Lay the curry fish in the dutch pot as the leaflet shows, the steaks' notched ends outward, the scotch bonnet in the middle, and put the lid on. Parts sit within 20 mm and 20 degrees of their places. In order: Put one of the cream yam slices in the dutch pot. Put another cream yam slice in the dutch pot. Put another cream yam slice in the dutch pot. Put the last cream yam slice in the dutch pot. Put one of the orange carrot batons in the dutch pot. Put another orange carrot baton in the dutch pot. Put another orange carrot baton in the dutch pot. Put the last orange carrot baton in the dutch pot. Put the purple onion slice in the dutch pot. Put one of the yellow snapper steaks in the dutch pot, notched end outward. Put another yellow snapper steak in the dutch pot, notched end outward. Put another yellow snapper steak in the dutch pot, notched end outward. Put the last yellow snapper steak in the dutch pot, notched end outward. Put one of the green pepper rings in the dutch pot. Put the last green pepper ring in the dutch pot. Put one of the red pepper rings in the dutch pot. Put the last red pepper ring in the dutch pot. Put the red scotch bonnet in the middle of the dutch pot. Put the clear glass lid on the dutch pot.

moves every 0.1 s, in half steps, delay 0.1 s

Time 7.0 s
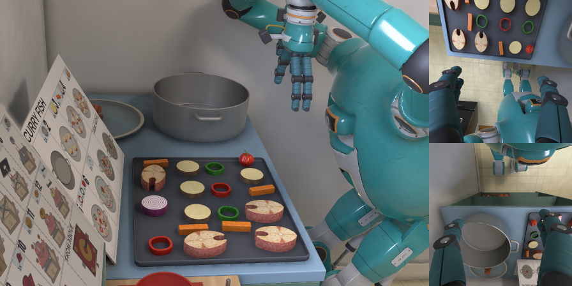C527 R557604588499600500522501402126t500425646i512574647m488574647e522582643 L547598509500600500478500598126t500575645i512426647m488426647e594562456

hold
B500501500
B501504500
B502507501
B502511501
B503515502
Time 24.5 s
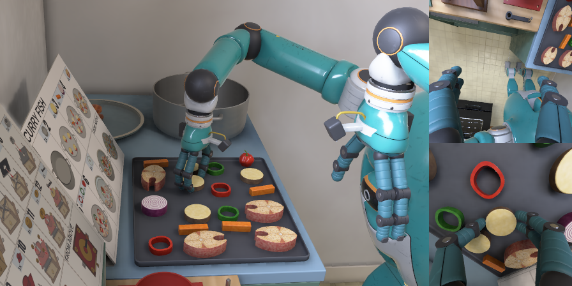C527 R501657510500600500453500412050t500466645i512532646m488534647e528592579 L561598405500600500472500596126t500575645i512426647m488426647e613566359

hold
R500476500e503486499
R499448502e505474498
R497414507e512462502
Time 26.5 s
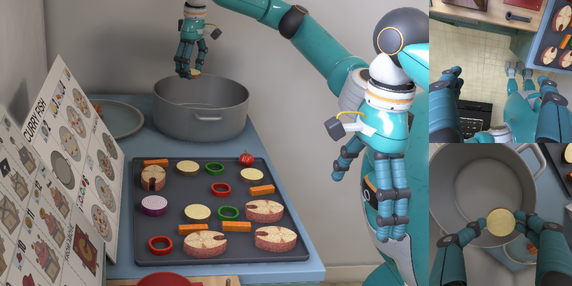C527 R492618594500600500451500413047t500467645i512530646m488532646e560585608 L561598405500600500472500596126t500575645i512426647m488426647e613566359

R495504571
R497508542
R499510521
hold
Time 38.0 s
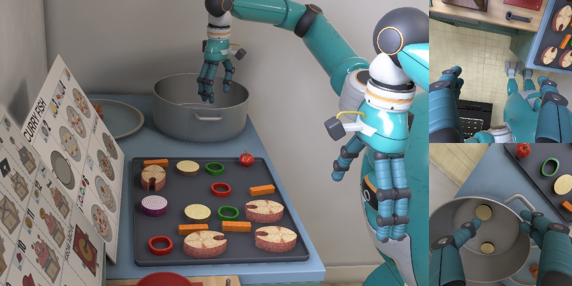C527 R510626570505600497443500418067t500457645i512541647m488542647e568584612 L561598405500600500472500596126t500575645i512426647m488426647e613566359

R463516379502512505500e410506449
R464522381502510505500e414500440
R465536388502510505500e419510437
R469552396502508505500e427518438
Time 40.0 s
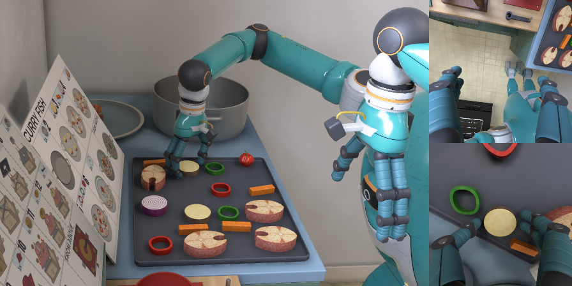C527 R497657526500600500432500427067t500457645i512541647m488542647e535595590 L561598405500600500472500596126t500575645i512426647m488426647e613566359

Rt500509500i500492500m500492500
Rt500512500i500488500m500488500
Rt500512500i500488500m500488500
Rt500502500i500498500m500498500
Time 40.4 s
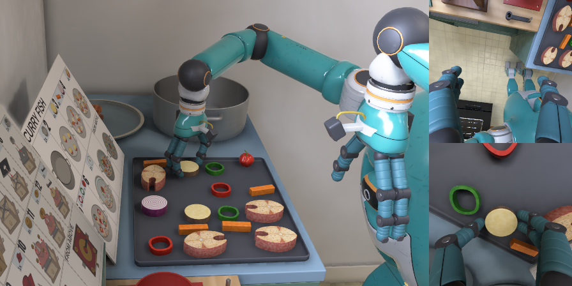C527 R497657526500600500432500427052t500465646i512534647m488535647e535595590 L561598405500600500472500596126t500575645i512426647m488426647e613566359

Rt500503499i500500499m500498499
hold
Rt500506499i500497499m500495499
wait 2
R500476500i500497500m500495500
R501448503497502501500
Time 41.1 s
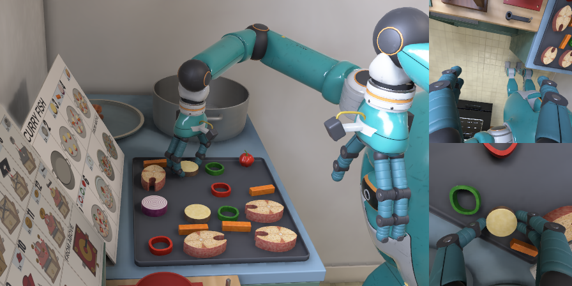C527 R497657526500600500432501427049t500467645i512533646m488534646e535595590 L561598405500600500472500596126t500575645i512426647m488426647e613566359

R504418519497510501500
R507402539500518500500
R511406566500526500500
R515426589500532500500
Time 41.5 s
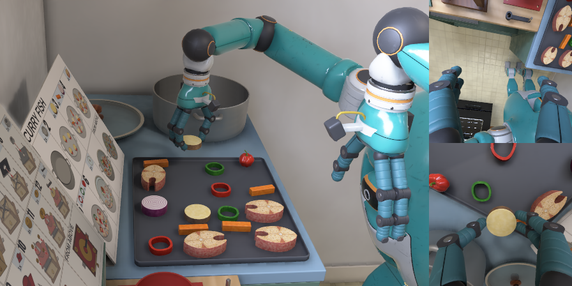C527 R498638532499600499426499433048t500468645i512532646m488533647e539590593 L561598405500600500472500596126t500575645i512426647m488426647e613566359

R517450607501534498500
R519468614501538498500
R520484617500540500500i500497500m500495499
R521492619502542501500
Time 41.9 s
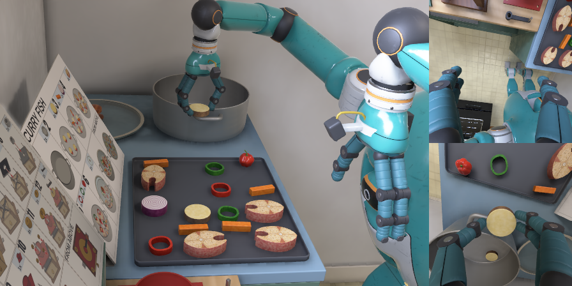C527 R501628556500600499410499456047t500468645i512532646m488533647e553586604 L561598405500600500472500596126t500575645i512426647m488426647e613566359

R522498622503542499500
R522502622501542498500e572496530
R520506621500542500500e568498524
R519512619502540501500e561500519
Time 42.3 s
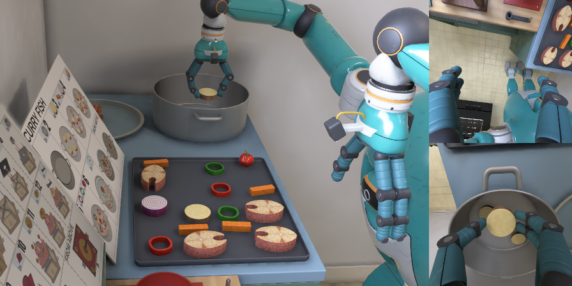C527 R506628582500600499401500487047t500468645i512531647m488532646e570584612 L561598405500600500472500596126t500575645i512426647m488426647e613566359

R522526617503536499500
R520538610500534500500
R517560596500530500500t500505500
R514580580502526501500
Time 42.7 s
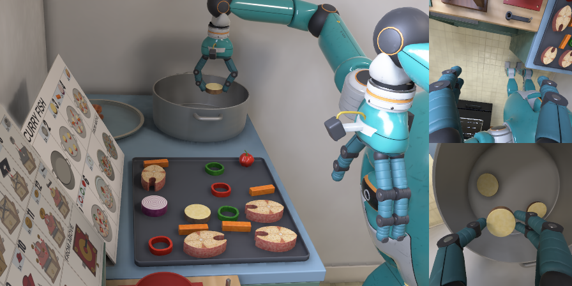C527 R510635607500600499401500514046t500468645i512531647m488532646e582584616 L561598405500600500472500596126t500575645i512426647m488426647e613566359

R511582551502516501500
R506574524502508501500
R502556507
R500540500
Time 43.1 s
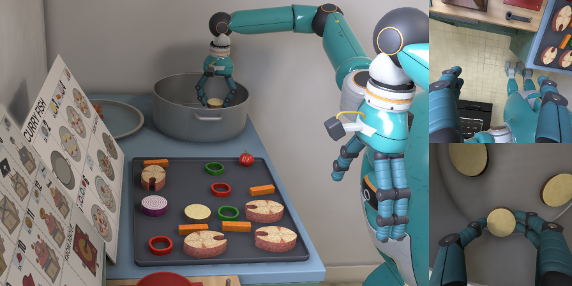C527 R511652617500600499403500525046t500469646i512531647m488532646e585583616 L561598405500600500472500596126t500575645i512426647m488426647e613566359

R501524498e499506502
R500516500e499508502
hold
R500502500
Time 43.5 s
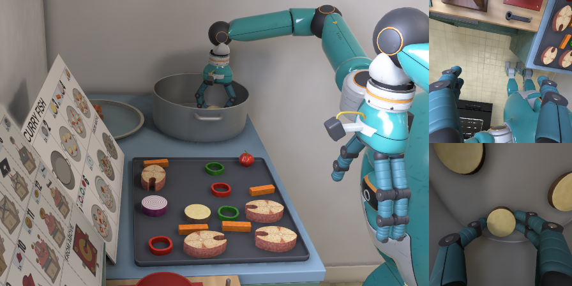C527 R511657617499600500403499525045t500469646i512531646m488532646e584584616 L561598405500600500472500596126t500575645i512426647m488426647e613566359

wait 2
Rt500502499i500499500m500498500
R500500500t500499500i500499500m500499500
R500498500t500498500i500502500m500502500
R500494500t500497500i500503500m500503500
R500478500t500496500i500505500m500504500
R499454497499500497500t500492500i500508500m500508500
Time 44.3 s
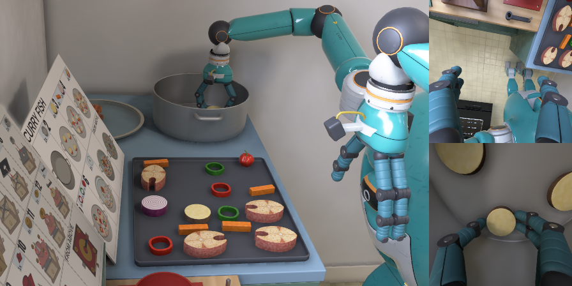C527 R511656617500600500403500525050t500466646i512533647m488534647e584584616 L561598405500600500472500596126t500575645i512426647m488426647e613566359

R497422484499502497500t500491500i500509500m500508500
R496400466500504500500
R495402440499506502500
R494422414497508501500i500501500m500501500
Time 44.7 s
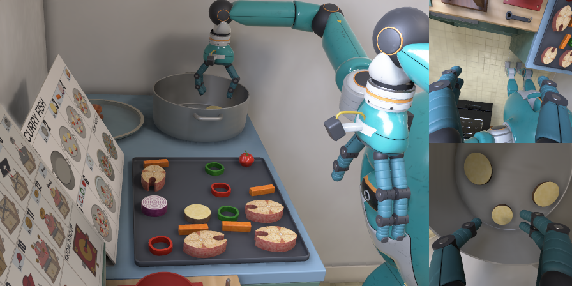C527 R511638611500600499404500527067t500457646i512541647m488542647e585583616 L561598405500600500472500596126t500575645i512426647m488426647e613566359

R491448394498508499500
R490468385498508499500
R490486381497508501500
R490496379497510501500
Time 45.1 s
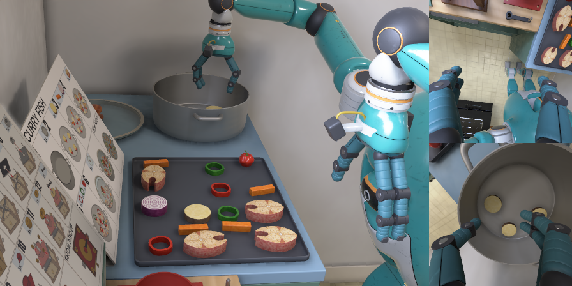C527 R509628588499600498405500532068t500457646i512542647m488542647e580583615 L561598405500600500472500596126t500575645i512426647m488426647e613566359

R491504377497510501500
R493508378496510500500
R492508379495512502500
R490508379497512503500e425506465
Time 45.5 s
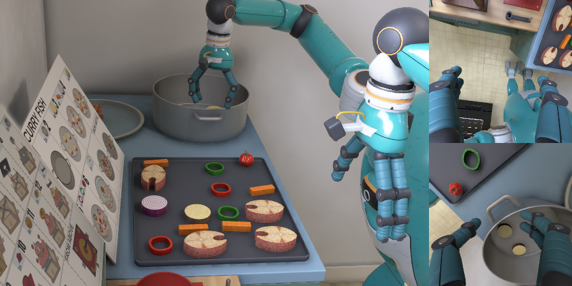C527 R508629562499600496408500539068t500457646i512542647m488542647e567584611 L561598405500600500472500596126t500575645i512426647m488426647e613566359

R491508377497510503500e421502455
R492508375497510503500
R493510378497512501500
R492508379496510500500
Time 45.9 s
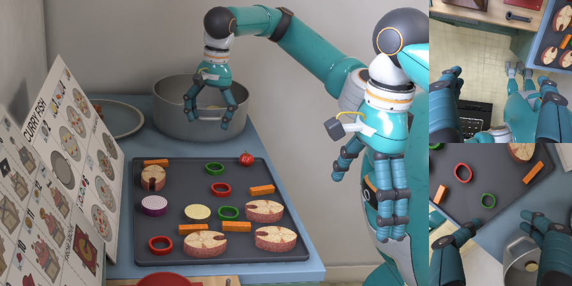C527 R507630535497600495412500547068t500457646i512542647m488542647e550585601 L561598405500600500472500596126t500575645i512426647m488426647e613566359

R490508379497510503500
R491510377497510503500e430502414
R493514378497508503500e439498408
R493516382497508503500
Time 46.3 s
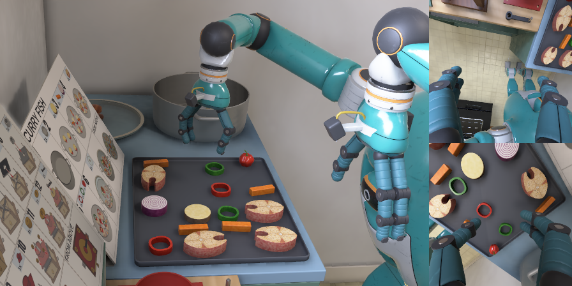C527 R505633508496600493415500553068t500457646i512542647m488542647e533587584 L561598405500600500472500596126t500575645i512426647m488426647e613566359

R493524382497508501500
R494534386497506501500
R496542415
R498544450
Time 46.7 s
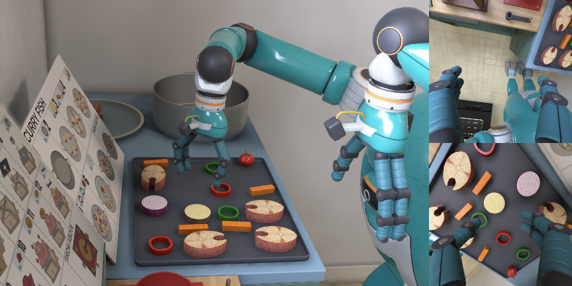C527 R504638483495600492418501557068t500457646i512542647m488542647e522589562 L561598405500600500472500596126t500575645i512426647m488426647e613566359

R498534478499500502500
R498520493
R501510498
hold
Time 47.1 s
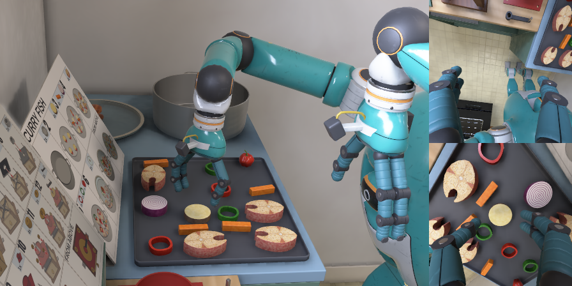C527 R504645478495600492418500558068t500457646i512542647m488542647e520592556 L561598405500600500472500596126t500575645i512426647m488426647e613566359

hold
R499500502
hold
hold
R502520501
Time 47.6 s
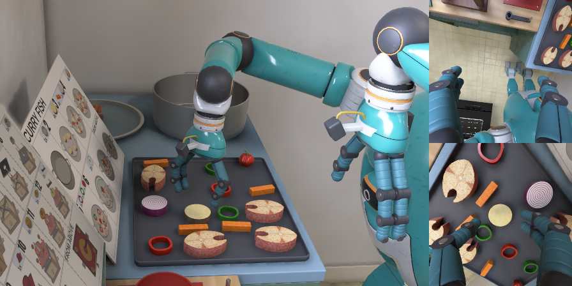C527 R504645478494599492418500558068t500457646i512542647m488542647e520593556 L561598405500600500472500596126t500575645i512426647m488426647e613566359

R504538501
R504544501
R502540501e499514504
R503532499e499508502
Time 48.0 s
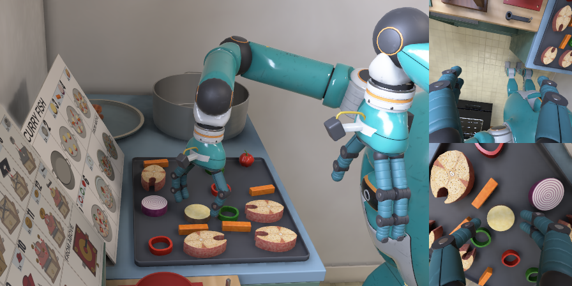C527 R504651478494599492418500558068t500457646i512542647m488542647e519596557 L561598405500600500472500596126t500575645i512426647m488426647e613566359

R500520500
R500510500
hold
R500500500
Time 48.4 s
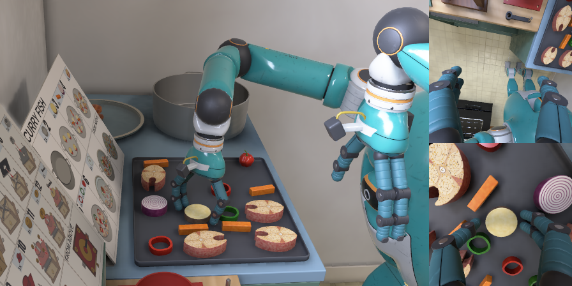C527 R505656478494599492418500558068t500457646i512542647m488542647e519597557 L561598405500600500472500596126t500575645i512426647m488426647e613566359

hold
Rt500504500i500496500m500496500
Rt500512500i500488500m500488500
Rt500512500i500488500m500488500
Rt500501500i500499500m500499500
Rt500503499i500499500m500498500
Rt500504499
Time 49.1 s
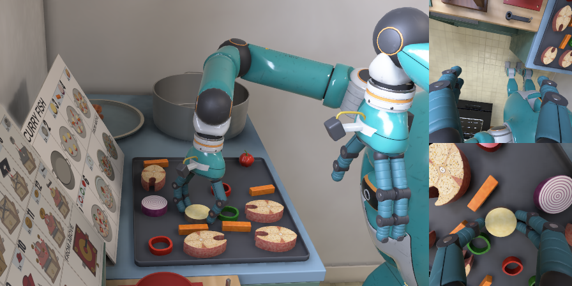C527 R505656478494599492418500558052t500465646i512533647m488535647e519597557 L561598405500600500472500596126t500575645i512426647m488426647e613566359

Rt500505499i500496499m500496499
Rm500495499
Rt500504499
Ri500497500
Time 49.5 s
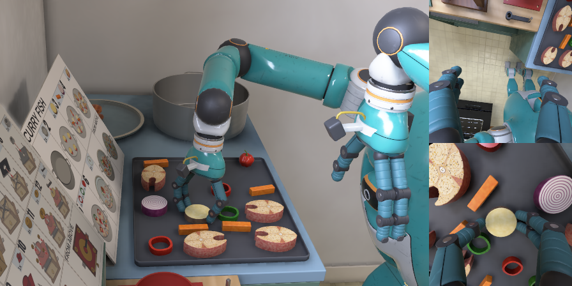C527 R505656478494599492418500558051t500466645i512533646m488534647e519597557 L561598405500600500472500596126t500575645i512426647m488426647e613566359

hold
R500496500t500504500
R499478502
R499456508
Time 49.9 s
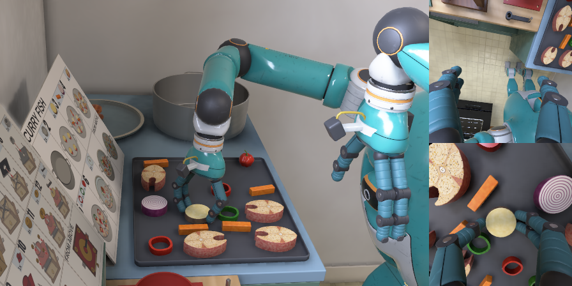C527 R505656478494599492418500558049t500466645i512532646m488533646e519597557 L561598405500600500472500596126t500575645i512426647m488426647e613566359

R495436536499502502500
R491426569
R486434593t500505499i500497500m500495500
R485448601501500498500
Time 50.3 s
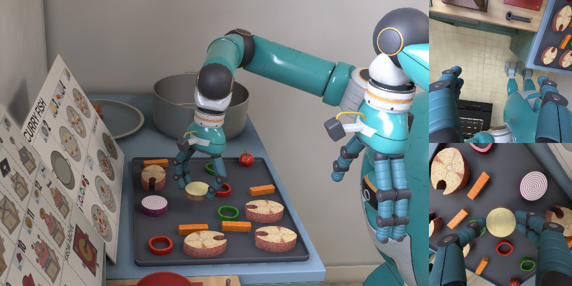C527 R503644486493599491419500558048t500467646i512532646m488533646e522592564 L561598405500600500472500596126t500575645i512426647m488426647e613566359

R485456608e546478582
R484460609e551478579
R485462612501502498500
R484466609
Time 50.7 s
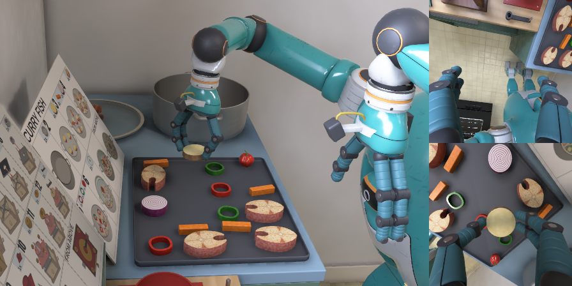C527 R500633509493599491419500558047t500468645i512531647m488532647e532587582 L561598405500600500472500596126t500575645i512426647m488426647e613566359

R483468611
R483466611
R485468612
R485468612500502500500i500497499
